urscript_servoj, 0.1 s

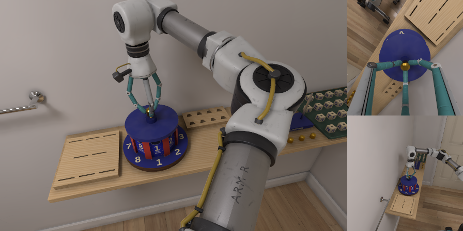R joints 124 48 -100 72 -79 101 -160, 650 -305 171, 3 -1 -100, 100 6 3, 21, tips 0 -16 198, 14 9 199, -15 10 199. Torso joints 216. Base. Camera 101 -262 592, 75 -17 -64, -27 -96 -7
servoj([2.1572, 0.8371, -1.7517, 1.2504, -1.3810, 1.7544, -2.7989])
rq_move(224)
set_thumb([0.000, -0.016, 0.198])
set_index([0.014, 0.009, 0.199])
set_middle([-0.015, 0.010, 0.199])
set_torso([0.216])
set_base([0.000, 0.000, 0.0000])

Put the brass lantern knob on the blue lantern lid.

servoj([2.1513, 0.8421, -1.7519, 1.2596, -1.3834, 1.7476, -2.7952])
rq_move(246)
set_thumb([0.000, 0.002, 0.192])
set_index([-0.010, -0.005, 0.189])
set_middle([0.011, -0.005, 0.188])
set_base([0.000, 0.000, 0.0001])
